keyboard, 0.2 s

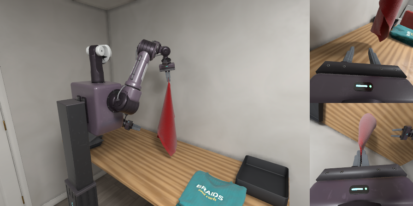R 102 121 1209, 15 98 16, -99 13 9, 3. L -141 558 1318, 94 34 -2, -2 0 -100, 44. Base. Camera 779, 0 24 97, 100 0 0

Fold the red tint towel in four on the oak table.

R> s1 i1 e5 j1 x2
